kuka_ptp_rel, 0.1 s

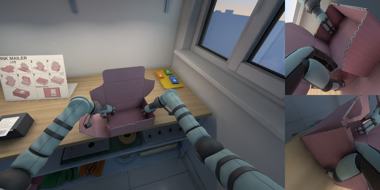R joints 52 15 -9 58 84 -88 -68, 623 -109 818, 39 5 -92, -13 99 0, 5, tips 14 32 103, 19 48 104, 3 50 103. L joints 46 29 -25 85 76 -75 -20, 593 118 861, 29 5 -96, -37 93 -7, 28, tips 12 -15 105, 18 -56 105, 4 -56 105. Torso joints 243. Base. Head -7 33. Camera 149 -10 1378, 75 -10 -65, -12 -99 2

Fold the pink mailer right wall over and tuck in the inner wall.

R: GRIP(0.0)
L: PTP_REL {A1 1.15, A2 1.10, A3 0.54, A4 0.93, A5 2.89, A6 -2.47, A7 3.96}
L: GRIP(23.2)
L: SET_thumb({thumb_x 0.7, thumb_y -1.0, thumb_z 0.1})
